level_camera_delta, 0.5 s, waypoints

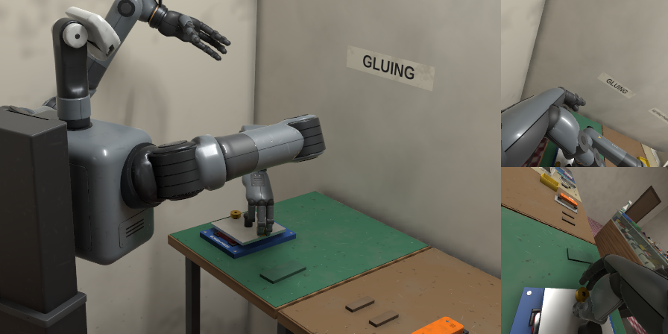R 53 811 1686, 0 100 0, 12 0 -99, 34, tips 16 22 123, 26 72 125, 6 72 125, -13 40 66. L -91 389 1864, 68 39 -63, -56 -29 -78, 96, tips 17 13 122, 29 -106 123, 6 -107 125, -18 -107 121. Camera 866, 1 36 93, 100 -3 0

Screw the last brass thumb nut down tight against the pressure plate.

R501500500499498499490t500505500i499494500m500495500r500500499 L500500500500500500500
